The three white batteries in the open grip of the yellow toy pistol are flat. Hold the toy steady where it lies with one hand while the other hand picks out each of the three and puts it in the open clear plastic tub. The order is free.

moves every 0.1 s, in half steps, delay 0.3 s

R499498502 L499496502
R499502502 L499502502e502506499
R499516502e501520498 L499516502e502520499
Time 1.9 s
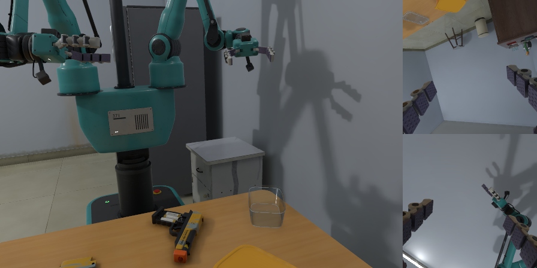C515 R438494442599507511488527595116e376413491 L538503479499531405600495497116e491406558

R498532501e501536498 L499532502e502536499
R498540501e501544498 L499540502e501544498
R498532501e500538500 L498532501e498538499
L498516501e498522499
R499504502 Le501508498
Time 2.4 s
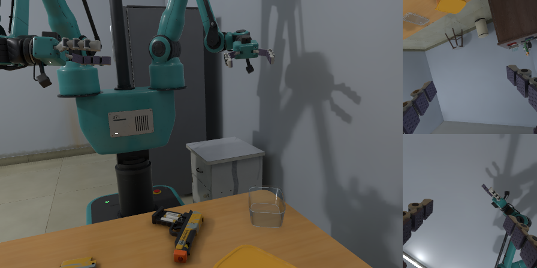C515 R438497442599507511488527595116e376416490 L538506479499531405600495497116e492408558

hold
hold
hold
hold
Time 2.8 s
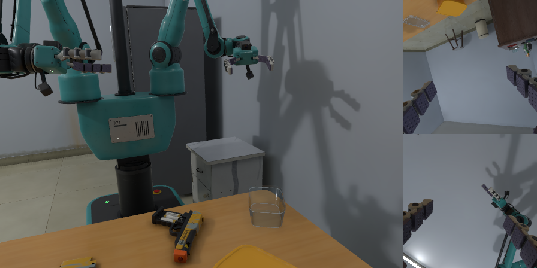C515 R438501442599507511488527595116e376420491 L538510479499531405600495497116e491413558

R509518490479494503460 L477522484508518484460
R520540478457488505460 L457548466514536469460
R531556469440484507460 L441568449521550458460
R534562465436482506460 L437576447522554454460
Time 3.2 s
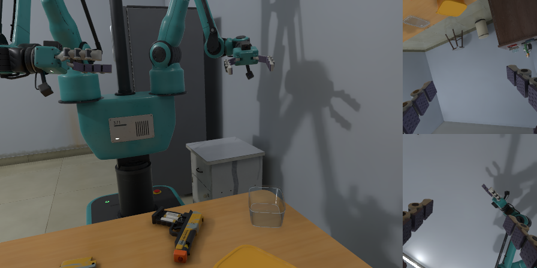C515 R438501442599507511488527595116e376420491 L538511479499531405600495497116e491413558

R533560467436482506460 L436574452523554452460
R531562469436480506460 L435572456520556454460
R532562471436478506460 L436572461518558453465
R534562474437476504475 L435572464518560455500
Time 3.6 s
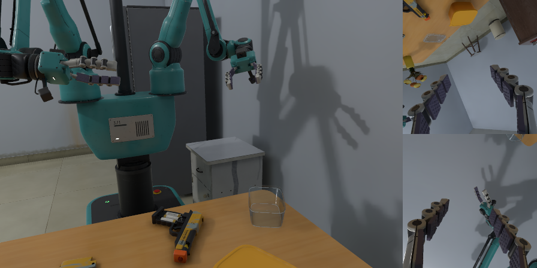C515 R442509438598514516479552583076e379424484 L530521471484542410593476473076e495416552

R534562474437476504500 L436572469515560456500
R534564474437476502500 L437570471515560458500
R533564476437474502500 L439568474513562458500
R535564478440472501500 L440566478513564460500
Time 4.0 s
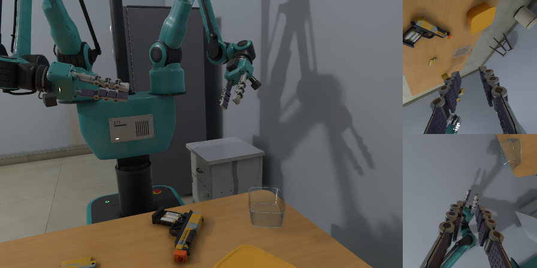C515 R448520432595524521469577555018e383430478 L519533464470557423570458442035e497419543

R534562480440470501500 L443564481510564461500
R534564480440468501500 L444564485510566463500
R536564482440466501500 L444564485510566463500
R536564482442466499500 L444562485510566463500
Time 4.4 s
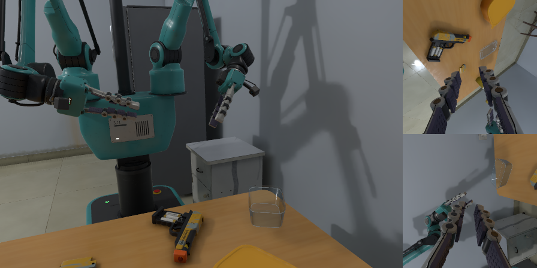C515 R454532428591533525462591519018e387436472 L509546459462571441532451419035e497423534

R535564484443466497500 L445560488509566465500
R533562486443464497500 L449556491509568467500
R534564488445462498500 L450554493508568469500
R534562488445462496500 L452552494508568469500
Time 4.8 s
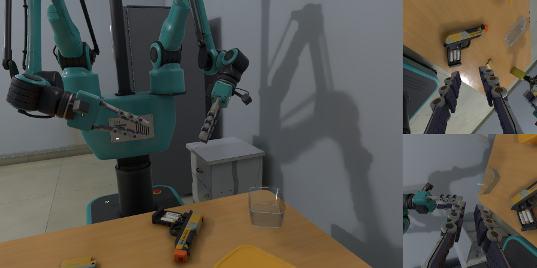C515 R460543424586542529462590479018e392443468 L499557457459582461489453413035e494427524

R534564490445460496500 L452552494508568471500
R534562490448460495500 L454550494508570471500
R533562492448458495500 L454548494509570473500
R533562494450456495500 L454544494509570473500
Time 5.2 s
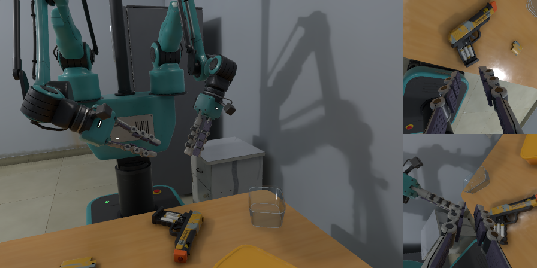C515 R466554422580551532472578444018e398450464 L490567455464591480447463424035e489432515

R532562496450456495500 L456542495511570474500
R532562496450456495500 L456540495511570474500
R532562496450454493500 L456538495510570476500
R530562497452452494500 L456534495512570476500
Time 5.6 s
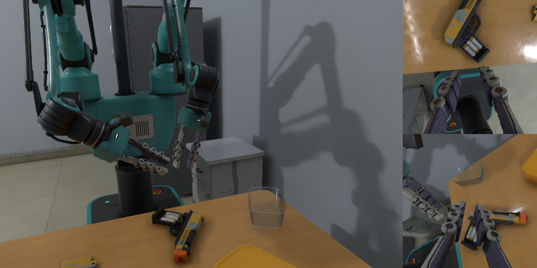C515 R472566420574559534492558419018e404457462 L483576454475597497416477451035e482437506

R531562500454452494500 L456530495514570477500
R529560501454452494500 L456528495514570477500
R531560502454450492500 L454528494514570477500
R529556501456452493500 L456526495514566479500
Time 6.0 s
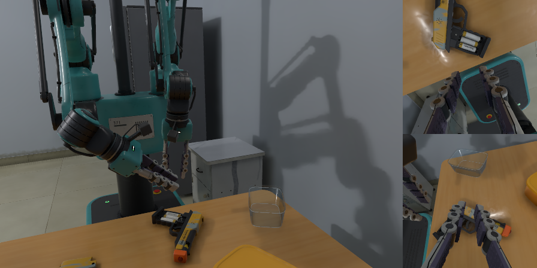C515 R477577419566566535518532407018e409465461 L475583453491599511401493489035e472443499

R520538501470466496500 L468518496510548484500
R510518501
hold
R501498502498500499500
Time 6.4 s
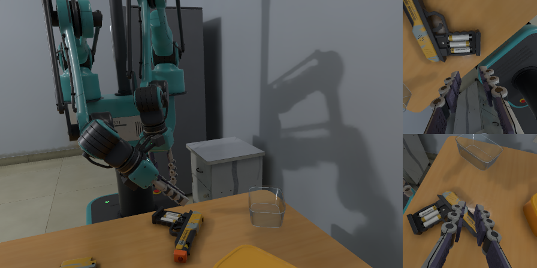C515 R482588419559573535545507411018e415472460 L468589452511598518404505529035e461449494

hold
hold
hold
hold
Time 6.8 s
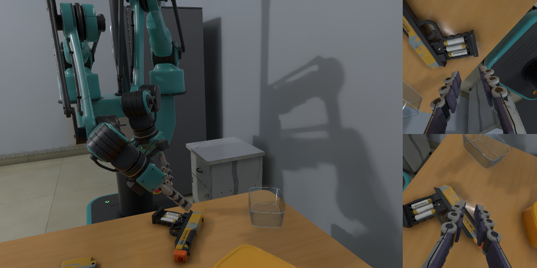C515 R484590419556575534552500414018e416474461 L466590451517597519409508540035e457451493

R499494502 L501494502
hold
R499494502
L499496502
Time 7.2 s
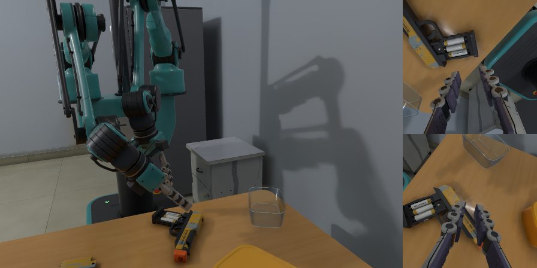C515 R484590419557575534552500414018e416474461 L466590451517597519409508540035e457451493

hold
hold
R505518514498502501500 L502508499
R510542525497506505500 L507520496498502501500
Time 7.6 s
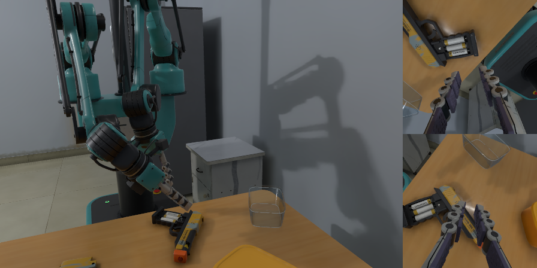C515 R484590419557575534552500414018e416473461 L466590452517597519408508540035e458451493

R513560537496508507500 L510528494
R513564537496510507500 L510530492498502501500
R512558534497508505500 L508530494498502501500
R510552525497506505500 L508530494
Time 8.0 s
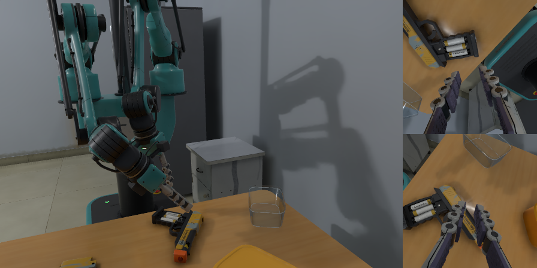C515 R484593421557576533551500414018e417474461 L466591451517597519409508540035e458452492

R506540516 L510530494498502501500
R502528509 L510530492
R503518505 L510532492496502501500
R501512502 L510532492
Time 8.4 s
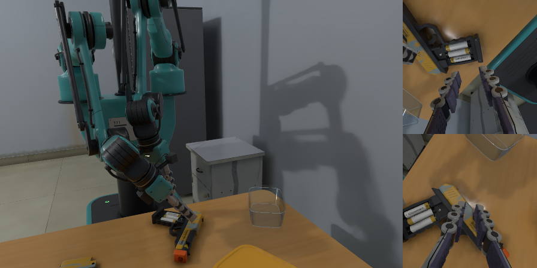C515 R486603426555578529546500411018e421480462 L468597450516597518409508541035e459457490

R503512503 L510530492496502501500
R503510503 L510528494
L505520495
hold
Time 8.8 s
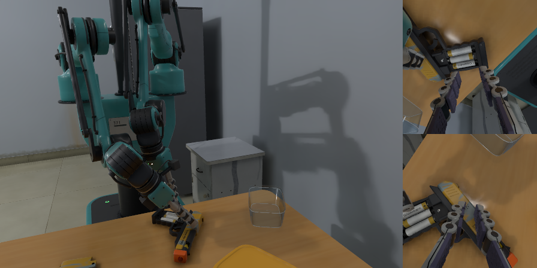C515 R487608427555579528546500411018e422483462 L470603448516598516409508542035e460462488

hold
hold
hold
L502506501500502500500
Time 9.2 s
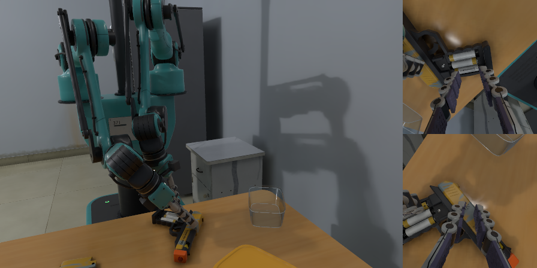C515 R487608427555579529546501411018e422484461 L471607447515598515410508542035e461465486

L502514501
L502518501
L500516500
L500514500
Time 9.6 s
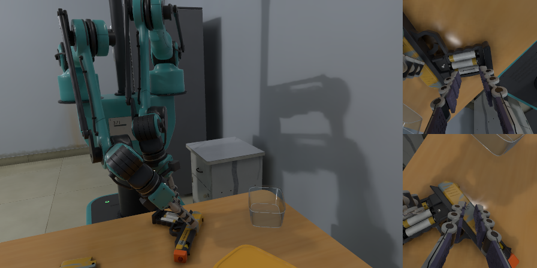C515 R487608427555579529546501411018e422484461 L471607447515598515410508542035e461466486

L500510500
L500506500
hold
hold
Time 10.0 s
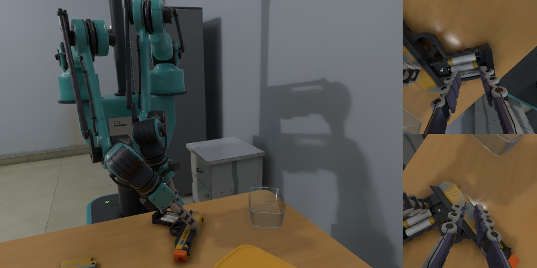C515 R487608427555579529546501411018e422484461 L471610447516598515410508543035e461469485

L504502499
L507502498
L509500496
L509500496
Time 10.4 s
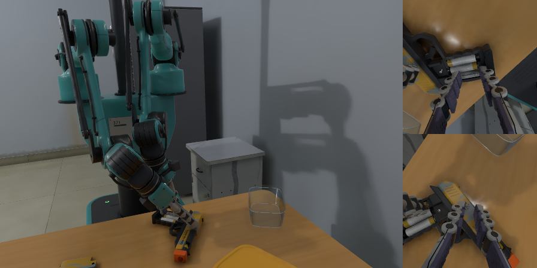C515 R487608427555579529546501411018e422484461 L471611447515598515410508543035e461469485

L509496496
L509490498
L508484500
L506482500
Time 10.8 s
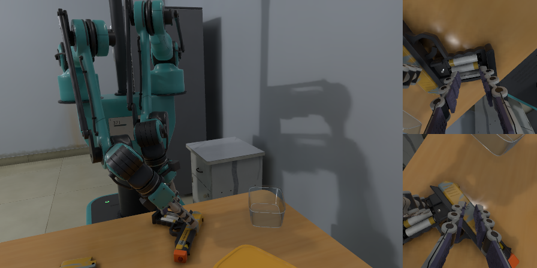C515 R487608427555579529546501411018e422484461 L472611447515598515410507543035e462469485

L507480498
L507482498
L502486501
L495492503
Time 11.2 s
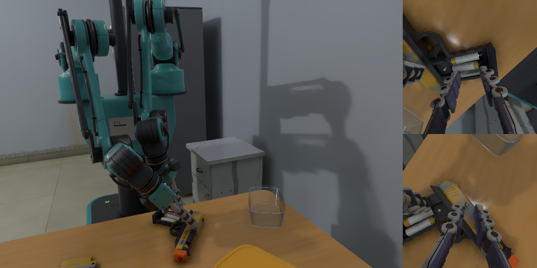C515 R487608427555578529546501411018e422484461 L472609447515598515410507543035e462468485

L488494505
L486496507
L490494506
L497492503
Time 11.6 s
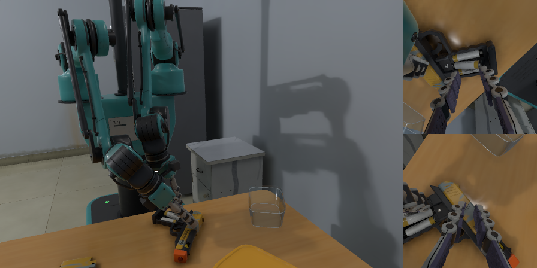C515 R487608427555578529546501411018e422484461 L472607447515598515410507543035e462466486

L500492500
hold
L500496500
hold
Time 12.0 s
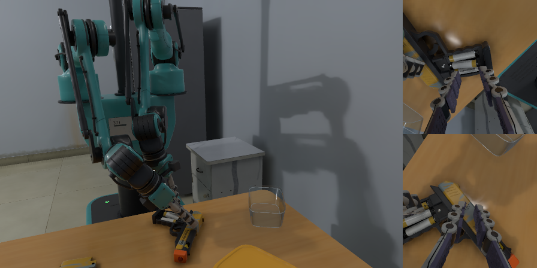C515 R487608427555578529546501411018e422484461 L471606447516598515410508543035e461465486

hold
L500496500496476499484
L500496500492450498500
L502494501490432497500
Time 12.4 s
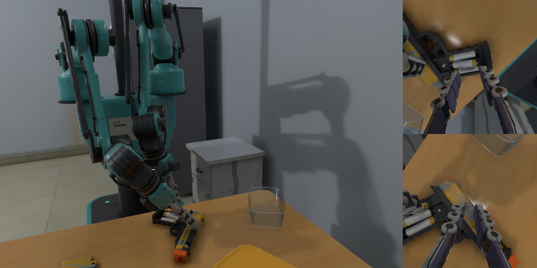C515 R487608427555578529546501411018e422484461 L471606447516598515410508543035e461465486

L501494502490426497500
L502494501490424497500
L500494500490424497500
L499494498491424496500
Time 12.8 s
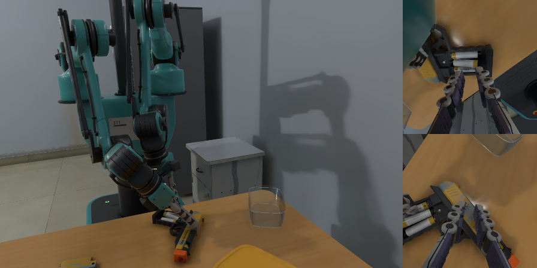C515 R487608427555578529546501411018e422484461 L471606447513598515403510522019e462464487

L499496498493424496500
L497496497490424497500
L499498496490424497500
L499498496490424497500
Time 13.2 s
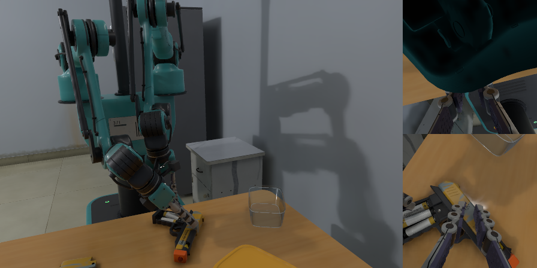C515 R487608427555578529546501411018e422484461 L471605447509599514403512477019e464463487

L498500493490424497500
L498500493490424497500
L498500493490430497500
L499498496494450498500
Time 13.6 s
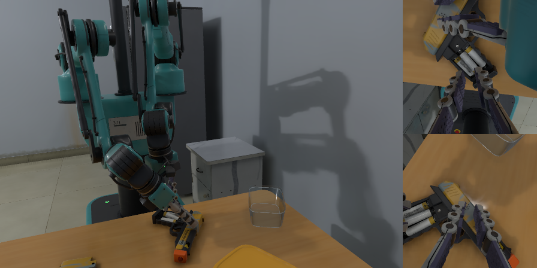C515 R487608427555579529546501411018e422484461 L470605446505599512423511437019e465463487

L499498498
hold
hold
hold
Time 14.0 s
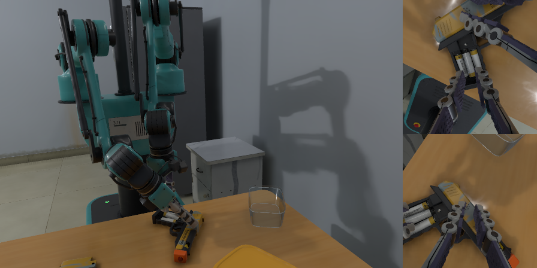C515 R487608427555579529546501411018e422484461 L470605445502600508451508413019e466462487

L497508503500500500500
L497518505
L497524505
L497522503
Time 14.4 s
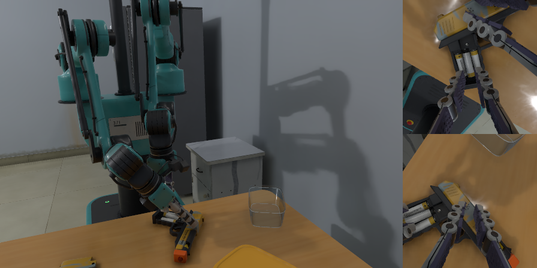C515 R487608427555579529546501411018e422484461 L470605445502600508458508410019e466462487

L497518503
L497516503
L497510503
hold
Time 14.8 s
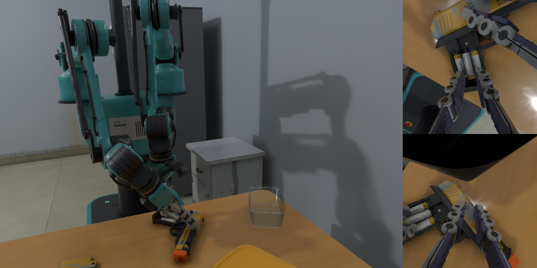C515 R487608427555579529546501411018e422484461 L469609446502600508458508410019e466466486

hold
L499500502500500500488
hold
hold
hold
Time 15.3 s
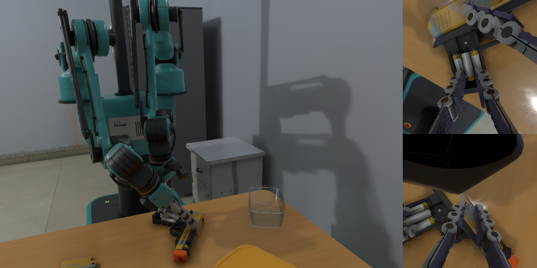C515 R487608427555579529546501411018e422484461 L469611446502600508458508410019e465467486

L500500500
hold
hold
hold
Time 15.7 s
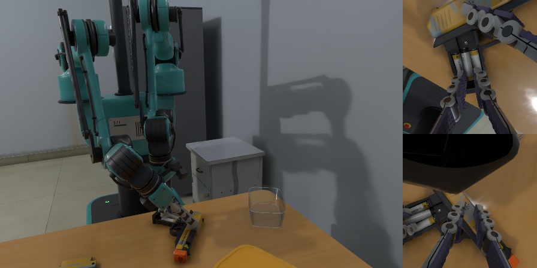C515 R487608427555579529546501411018e422484461 L469611446502600507458508410013e465467486

L500490500
L499480502
L499470502
L501462502
L515448500494502498500
L535436499488504497500
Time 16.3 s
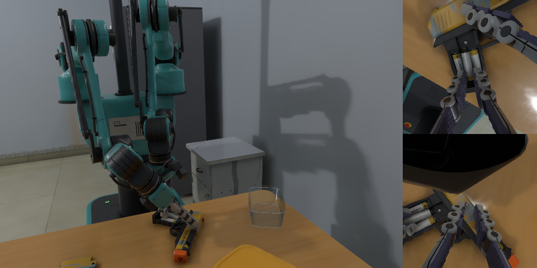C515 R487608427555578529546501411018e422484461 L469610446502600508458508410013e465466486

L569444497485506496500
L599462495485506496500
L621480494486506496500
L628486494486506496500
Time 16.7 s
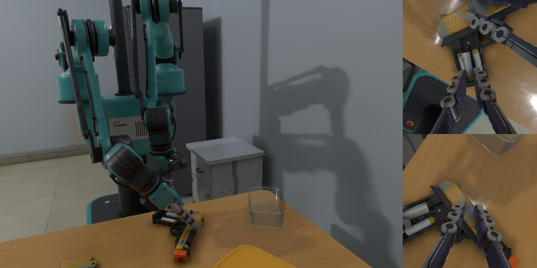C515 R487608427555578529546501411018e422484461 L471602446503600505457506410013e466459489

L630488494487506495500
L628486494487504495500
L630486494487504495500
L630486494487504495500
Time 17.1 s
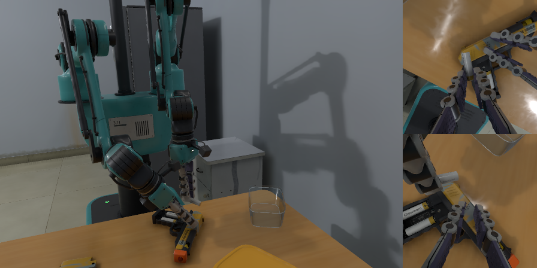C515 R487608427555579529546501411018e422484461 L489597445504600497454499411013e477454493

L630488494487506495500
L628488494487506495500
L628490494485506494500
L619492494486504496500
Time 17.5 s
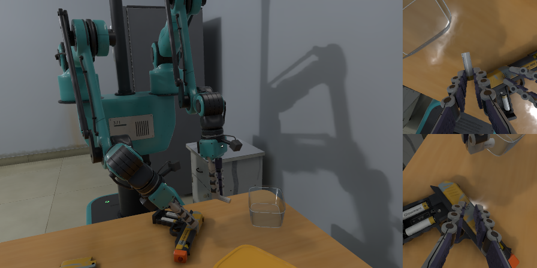C515 R487608427555579529546501411018e422484461 L511596443506599489451493413013e489454497

L583494497490502497500
L544496499
hold
hold
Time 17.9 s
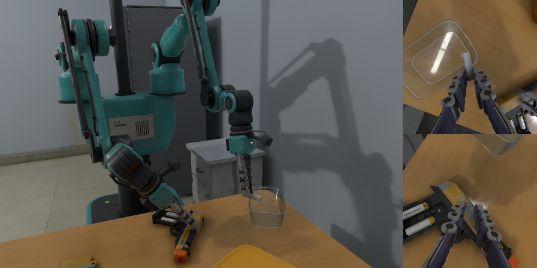C515 R487608427555579529546501411018e422484461 L532594442508598481448488415013e500455501

hold
hold
L500498500
hold
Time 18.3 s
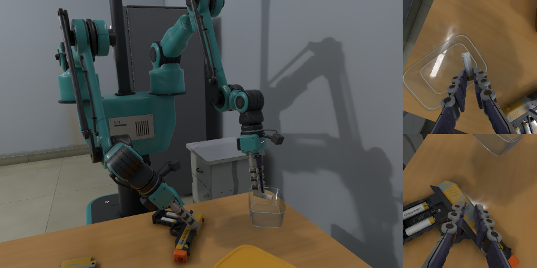C515 R487608427555579529546501411018e422484461 L538594442508597479448486416013e503455502

L499498498
hold
L498498499
hold
hold
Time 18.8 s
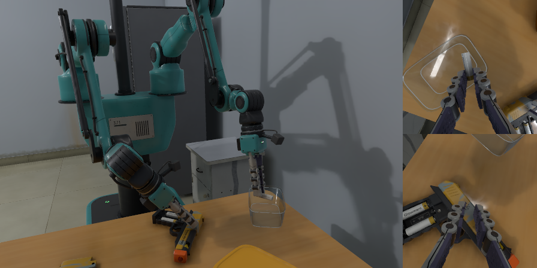C515 R487608427554579529546501411018e422484461 L538594442508597479448486416013e503455502

L516524500496502499500
L529552499492504498500
L530578497492504498500
L517586498492502498500
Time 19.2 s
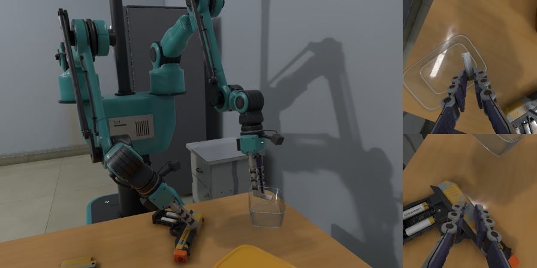C515 R487608427555579529546501411018e422484461 L538594442508597479448486416013e503455502

L504572499
L499554502
L498532501
L499516502500500500510
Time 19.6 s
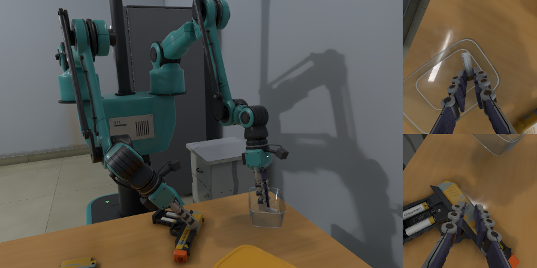C515 R487608427554579529546501411018e422484461 L542607441509596474446483418013e508466500

L500506500500500500506
hold
hold
hold
